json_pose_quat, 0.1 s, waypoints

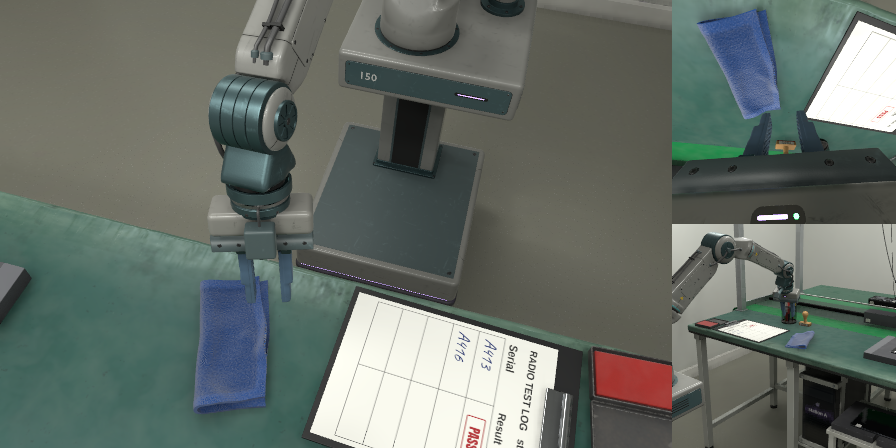R 747 -49 910, 32 11 -94, -32 95 1, 30. Camera 1082 124 1532, -58 -16 -80, -28 96 1
{"arm": {"position": [0.747, -0.049, 0.910], "rotation": [0.169, -0.160, 0.972, 0.031], "gripper": 0.030}}

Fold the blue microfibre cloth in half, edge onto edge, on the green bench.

{"arm": {"position": [0.747, -0.050, 0.918]}}
